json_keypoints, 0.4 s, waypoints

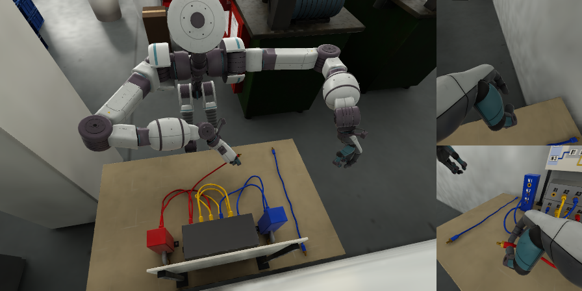R 535 128 99, -15 47 -87, 96 29 -1, 0, tips 24 41 133, 27 71 136, 9 54 81. L 735 573 220, 48 -37 -80, 0 -91 42, 16, tips 24 -33 133, 25 -84 135, 9 -54 93. Base. Camera 1073 -98 1069, -54 13 -83, 19 98 3
{"right": {"points": [553.0, 70.7, 203.4, 525.0, 124.7, 99.5, 544.6, 130.6, 99.3], "thumb": [24.3, 41.2, 133.2], "index": [27.1, 70.6, 135.5], "middle": [8.9, 53.6, 80.7]}, "left": {"points": [677.2, 617.2, 316.0, 734.7, 556.8, 227.8, 734.8, 589.2, 212.9], "thumb": [24.1, -32.9, 133.4], "index": [25.5, -83.7, 135.3], "middle": [8.7, -54.2, 92.9]}, "base": [0.0, 0.0, 0.000]}

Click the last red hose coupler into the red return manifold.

{"right": {"points": [601.2, 8.5, 271.3, 593.9, 68.8, 167.3, 614.3, 66.4, 166.5], "thumb": [27.2, 61.1, 123.1], "index": [31.0, 52.5, 123.5], "middle": [8.9, 55.2, 79.1]}, "left": {"points": [677.2, 617.0, 315.7, 734.7, 556.7, 227.5, 734.7, 589.1, 212.6], "thumb": [23.6, -32.0, 133.3], "index": [25.5, -83.5, 135.2], "middle": [8.7, -54.4, 92.4]}, "base": [0.2, 0.0, 0.000]}
